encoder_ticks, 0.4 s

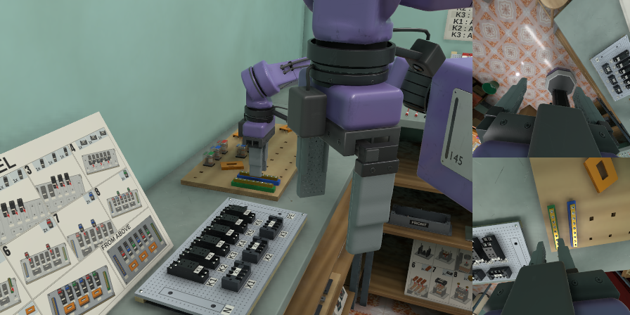R joints 108 93 72 123 -56 -109 103, 390 -393 74, 0 0 -100, -61 -79 0, 27. L joints 155 16 20 74 11 -105 46, 541 249 330, 0 0 -100, 0 -100 0, 94. Torso joints 722. Camera 743 604 549, -26 -88 -39, -96 29 1
3273,3105,2867,3449,1414,804,3219,27,3815,2231,2270,2891,2172,856,2577,94,722

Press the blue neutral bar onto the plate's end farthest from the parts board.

3271,3195,2847,3426,1371,812,3104,27,3814,2231,2270,2890,2171,856,2576,94,722
